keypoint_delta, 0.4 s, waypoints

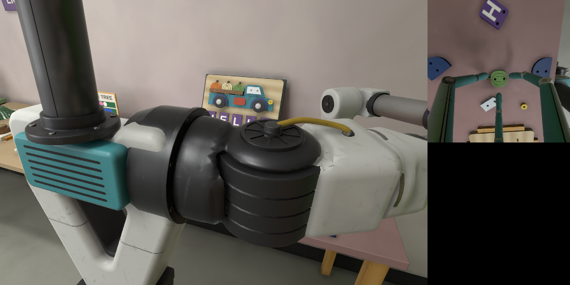R 327 508 625, 0 100 0, -82 0 -57, 57, tips 0 -35 199, 30 18 199, -30 18 199. Base. Camera 546, -1 47 88, 100 1 0

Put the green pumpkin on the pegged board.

R500528499503501502495501497t500500500i500500500m500500500
